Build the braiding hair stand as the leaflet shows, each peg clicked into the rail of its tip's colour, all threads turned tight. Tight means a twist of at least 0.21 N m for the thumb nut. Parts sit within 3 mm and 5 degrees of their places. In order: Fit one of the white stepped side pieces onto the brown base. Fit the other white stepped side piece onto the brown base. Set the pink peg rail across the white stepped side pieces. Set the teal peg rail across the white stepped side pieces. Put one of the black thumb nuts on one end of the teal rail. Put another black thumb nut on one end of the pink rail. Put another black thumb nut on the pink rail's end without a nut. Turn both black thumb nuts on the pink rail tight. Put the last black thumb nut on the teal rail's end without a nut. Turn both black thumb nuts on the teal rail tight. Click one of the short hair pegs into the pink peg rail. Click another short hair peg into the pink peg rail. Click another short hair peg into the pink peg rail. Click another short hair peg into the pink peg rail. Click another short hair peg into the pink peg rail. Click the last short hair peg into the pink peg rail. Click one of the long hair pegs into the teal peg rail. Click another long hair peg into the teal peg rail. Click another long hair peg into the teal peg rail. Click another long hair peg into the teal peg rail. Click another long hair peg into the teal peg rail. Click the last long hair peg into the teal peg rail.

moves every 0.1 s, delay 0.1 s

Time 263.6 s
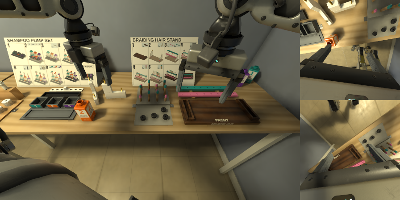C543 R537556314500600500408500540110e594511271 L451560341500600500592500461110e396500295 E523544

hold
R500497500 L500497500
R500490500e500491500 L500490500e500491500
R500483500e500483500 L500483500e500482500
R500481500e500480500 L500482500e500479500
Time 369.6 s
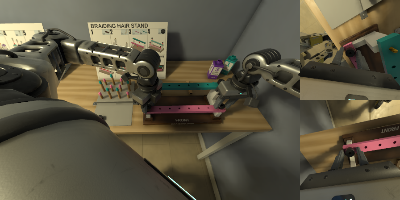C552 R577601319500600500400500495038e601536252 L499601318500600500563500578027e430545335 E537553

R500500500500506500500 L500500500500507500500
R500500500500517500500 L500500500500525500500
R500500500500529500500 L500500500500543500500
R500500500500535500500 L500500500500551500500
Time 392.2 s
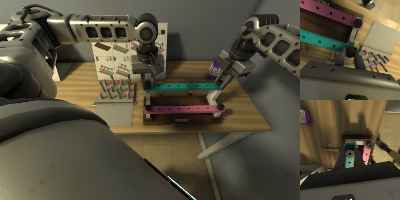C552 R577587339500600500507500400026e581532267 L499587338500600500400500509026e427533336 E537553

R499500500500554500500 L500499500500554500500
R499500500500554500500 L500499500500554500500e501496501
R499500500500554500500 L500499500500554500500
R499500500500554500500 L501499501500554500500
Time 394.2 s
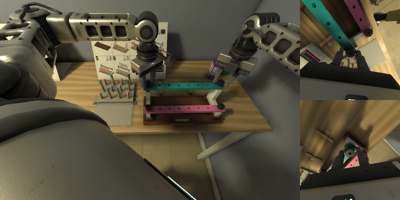C552 R577587339500600500590500455038e581531268 L499586338500600500442500419038e427532336 E537553

R500499500500445500500 L500500500500445500500
R500500500500445500500 L500500500500446500500e498499500
R500500500500445500500 L500500500500446499500
R500500500500446500500 L500500500500445499500
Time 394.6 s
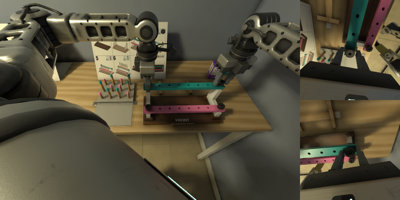C552 R577586339500600500594500535038e582531268 L499586338500600500519500402038e427532336 E537553

R500500500500446500500 L500500500500445500500
R500500500500445500500 L500500500500445500500
R500500500500445500500 L500500500500445500500e499499500
R500500500500445500500 L500500500500445500500
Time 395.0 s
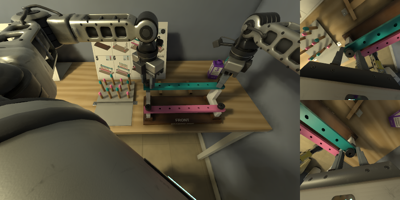C552 R577587339500600500539500592038e582531267 L499587338500600501584500446038e427533336 E537553

R500500500500445500500 L500500500500445500500
R500500500500445500500 L500500500500445499500
R500500500500445500500 L500500500500445499500e500497500
R500500500500445500500 L500500500499445500500
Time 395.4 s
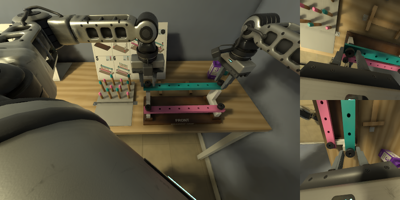C552 R577586339500600500460500592038e582530267 L499587338500600501597500525038e427533336 E537553

R500500500500445500500 L500499500500445500500
R500500500500445500500 L500500500500445500500
R500500500500449499500 L500500500500449499500
R500500500500468499500 L500500500500468499500
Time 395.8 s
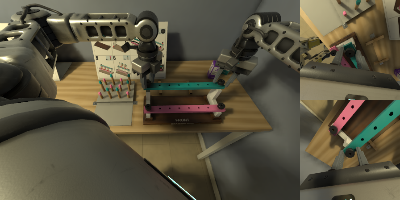C552 R577586339500600500407500535038e582530267 L499586338500600500550500587038e427533336 E537553

R500500500500488500500 L500500500500488500500
hold
hold
R500500500500503500462 L500500500500503500462
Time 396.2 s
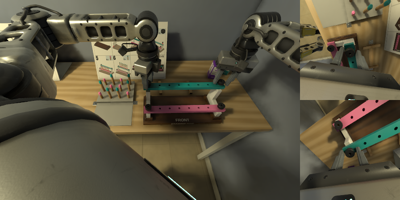C552 R577586339500600500403500525038e582530267 L499586338500600500540500592038e427533336 E537553

R500500500500508500500 L500500500500508500500
R500500500500525500500 L500500500500525500500
R500500500500543500500 L500500500500543500500
R500500500500552500500 L500500500500552500500e499496500
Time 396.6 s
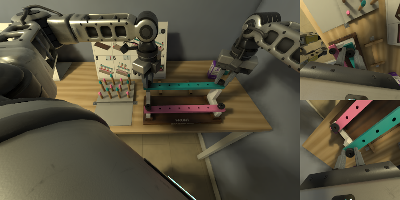C552 R577586339500600500418500558026e582530267 L499586338500600500570500572026e427533336 E537553

R500500500500554500500 L500500500500554500500
R500500500500554500500 L500500500500555500500
R500500500500552500500 L500500500500552500500
R500500500500540501500 L500500500500539500500
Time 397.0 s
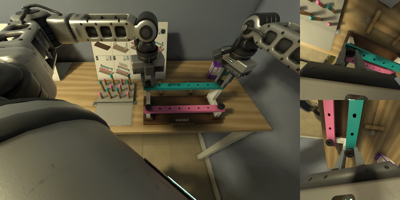C552 R577586339500600500483500599026e582530267 L499586338500600500600500501026e427533336 E537553

R500500500500526501500 L500500500500526500500
R500500500500519500500 L500500500500520500500
R500500500500518500500 L500500500500518500500
R500500500500518500500 L500500500500517500500
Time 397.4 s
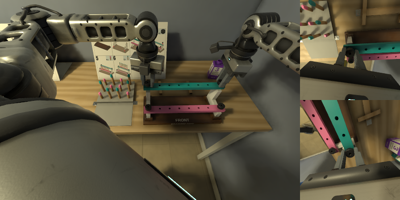C552 R576586340500600500517500599025e581530268 L499586338500600500594500467026e427533336 E537553

R500500500500520500500 L500500500500520500500
R500500500500533500500 L500500500501533500500e499497500
R500500500500546500500 L500500500501546500500
R500500500500552500500 L500500500500553500500
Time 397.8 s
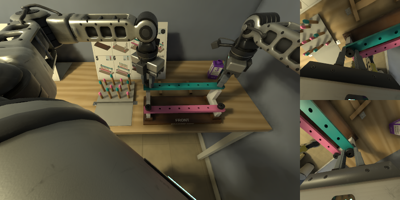C552 R577587340500600500561500579025e581530268 L499587338500600500569500427025e427532336 E537553

R500500499500554500500 L500500500500554500500
R500500499500555500500e501503500 L500500500500554500500
R500500499500554500500 L500500500500554501500
R500500499500554500500 L500500500501554500500e500496500
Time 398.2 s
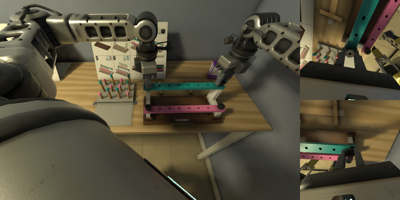C552 R577586340500600500599500511025e582531267 L499586338500600500495500400025e427533336 E537553

R500500499500554500500 L500500500501554500500
R499500499500554500500 L500500500501555500500
R499500500500554500500 L500500500500555500500
R499500500500555500500 L500500500500554500500
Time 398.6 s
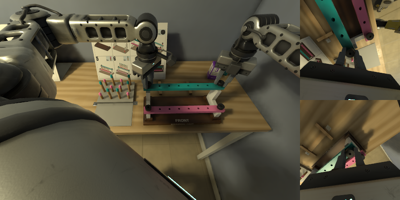C552 R577587340500600500570500429025e582532267 L499587338500600500418500442025e427533336 E537553

R499500500500555500500 L500500500501554500500
R499500500500554500500 L500499500501554500500
R499500500500554500500e500505499 L500499500501554500500e501497500
R499500500500554500500 L501499501501554500500
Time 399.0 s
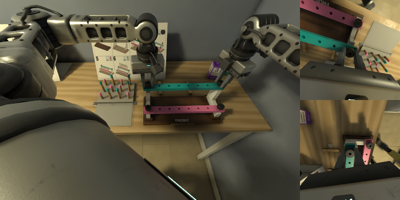C552 R577587339500600500507500400025e581532267 L499587338500600500400500508025e427532336 E537553

R499499500500554500500 L501499500500555500500
R499499500500554500500 L500499500500555500500
R499499500500554500500 L500499500500554499500
R499499500500554500500 L500499500500554499500e500496500
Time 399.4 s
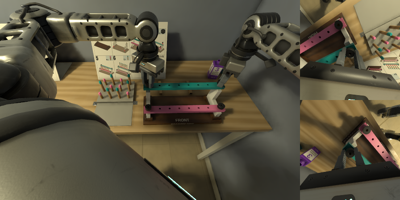C552 R577587339500600500433500425025e581532267 L499587338500600500437500578025e427532336 E537553

R499499500500551500513 L500499500501551500513
R499499500500534500500 L500499500500534500500
R500500500500512500500 L500500500500512500500
R501501500500482500500 L500501500500482499500
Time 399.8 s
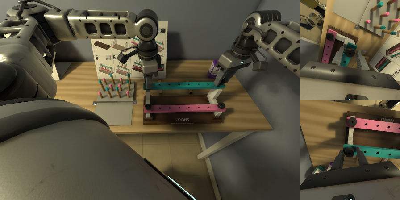C552 R576585339500600500406500466038e581532268 L499585338500600500482500598038e427530336 E537553

R501500500500458500500 L500500500500458499500
R501499500500447500500 L500500500500447500500
R500500500500445500500 L500500500500445500500
R500501500500445500500 L500500500500445500500e500498500
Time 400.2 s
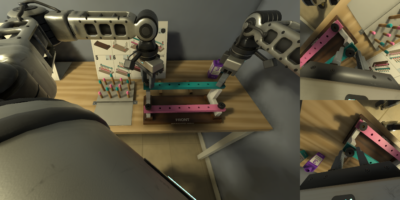C552 R577585339500600500450500413038e581532268 L499585338500600501423500563038e427531336 E537553

R500500500500445500500 L500500500500445500500
R500500500500445500500 L500501500500445500500
R500501500500445500500 L500501500500445499500
R500500500500445500500 L500500500500445499500
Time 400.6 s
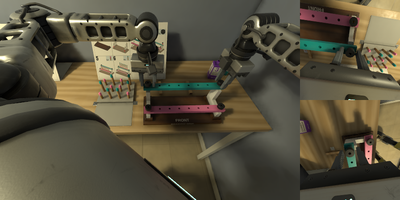C552 R576587339500600500529500404038e581532268 L499587338500600501401500487038e427532336 E537553

R500500500500445500500 L500499500499445500500
R500500500500445500500 L500500500499445500500e502497501
R500500500500445500500 L500500500500445500500
R500499500500446500500 L500499500500445500500
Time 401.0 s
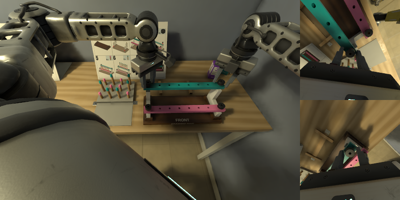C552 R576586339500600500590500456038e581531268 L499585338500600500442500419038e427531336 E537553

R500499500500446500500 L500500500500445500500
R500500500500445500500 L500501500500445500500
R500500501500445500500 L500500500500445500500
R500500501500445500500 L500500499500445500500
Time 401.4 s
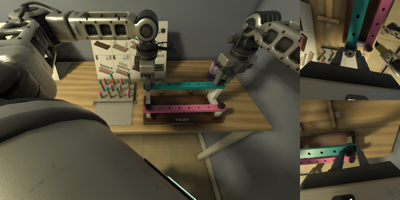C552 R577585339500600500594500534038e581531268 L499585338500600501519501402038e427532336 E537553

R500500500500445500500 L500500500500446499500e498498499
R500500500500445500500 L500500500500446499500
R500500500500445500500 L500500500500445500500
R500501500500445500500 L500501500499445500500
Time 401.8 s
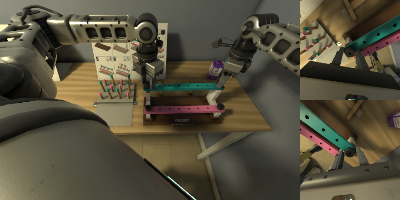C552 R576587340500600500539500592038e581531268 L499587338500600501584500446038e427533336 E537553

R500500500500445500500 L500500500500445500500
R500500499500445500500 L500500500500445500500e501498501
R500500500500445500500 L500499500500445499500
R500499500500445500500 L500499501500445499500
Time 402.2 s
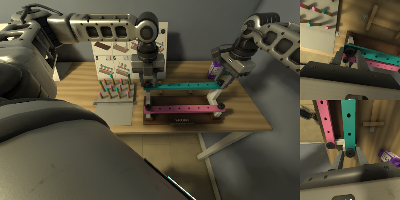C552 R577586339500600500460500591038e582530267 L499585338500600501597500525038e427531336 E537553

R500499500500448500500 L500500500500448500500
R500501500500461500500 L500501500500460500500
R500501500499474500500 L500500500500474500500
R500500500499480500500 L500500500500481500500
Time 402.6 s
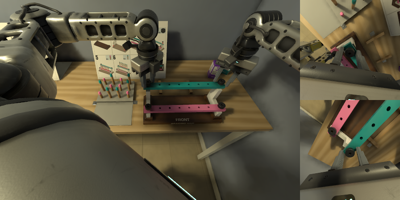C552 R576586340500600500415500553038e582530268 L499585338500600501566500575038e427532336 E537553

R500500500500482500500 L500500499500482500500
R500500500500482500500 L500500500500482500500
R500500500500483500500 L500500500500483500500
R500500500500490500500 L500500500500489499500
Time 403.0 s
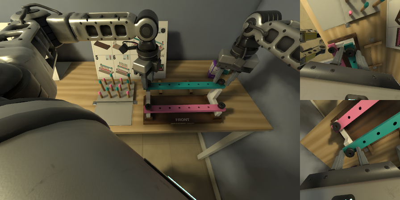C552 R576585340500600500404500528038e581530268 L499585338500600501543500590038e427533336 E537553

hold
L500500500500500500500
hold
R500500500500500500462 L500500500500501500462
R500500500500502500500 L500500500500502500500
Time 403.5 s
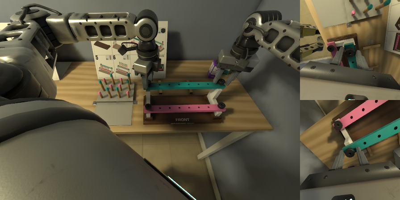C552 R577585339500600500403500526025e582530268 L499585338500600501541499591026e427533336 E537553

R500500500500507500500 L500500500500507500500
R500500500500525500500 L500500500500525500500
R500500500500544500500 L500500500500544500500
R500500500500552500500 L500500500500552500500
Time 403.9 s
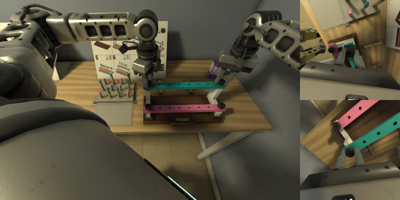C552 R577585339500600500413500549025e582530268 L499585338500600500563500578025e427533336 E537553

R500500500500554500500 L500500500500554500500
R500500500500554500500 L500500500500554500500
R500500500500554500500 L500500500500554501500e501497501
R500500500500554500500 L500500500501554501500
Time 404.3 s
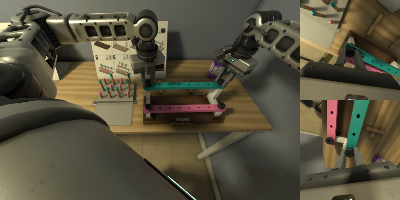C552 R577585340500600500475500597025e582530268 L499585338500600500600500510025e427533336 E537553

R500500500500552500500 L500500500501552500500
R500500500500540500500 L500500500500540500500
R500500500500526500500 L500499500500526500500
R500500500500519500500 L500499500500519500500
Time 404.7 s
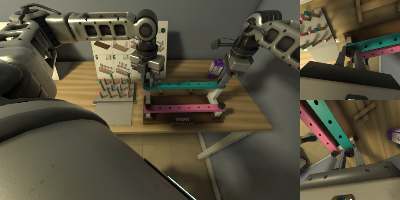C552 R577585340500600500539500592025e582530268 L499585338500600500585500447025e427533336 E537553

R500500500500518500500 L500500500500518500500
R500500500500518500500 L500500500500518500500
R500500500500518500500 L500499500500518500500
R500499500500518500500 L500499500500518500500
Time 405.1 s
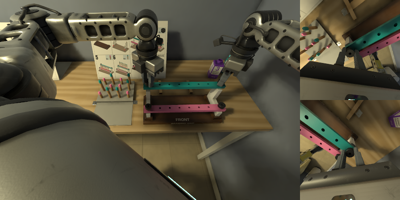C552 R577585340500600500563500578025e582530268 L499585338500600500567500426025e427533336 E537553

R500499500500518500500 L500500500501518500500
R500499500500517500500 L500500500501518500500e500496500
R500499500500517500500 L500499500500518500500
R500500500500518500500 L501499500500517500500
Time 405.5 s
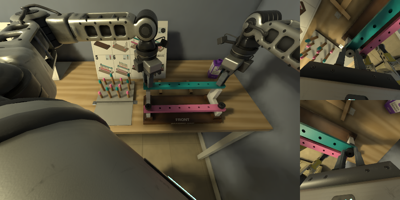C552 R577586340500600500581500559025e582530267 L499586338500600500545500410025e427533336 E537553

R500500500500521500500 L500500500500520500500
R500499500500533500500 L500500500501533500500
R500499500500543500500 L500499500501544500500
R500499500500537500500 L501499500500538500500
